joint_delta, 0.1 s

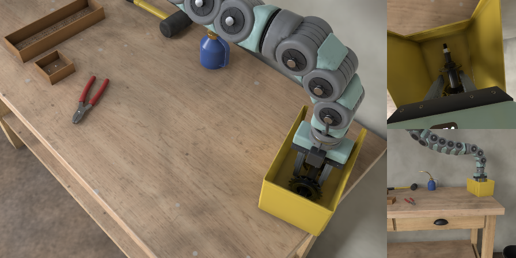R joints -59 16 23 8 29 -30 -94, 646 235 39, 0 0 -100, 90 43 0, 46. Torso joints 489. Base. Camera 908 -271 867, -50 35 -79, 57 82 0

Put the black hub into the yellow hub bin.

R498497504506509494507500 B500500500
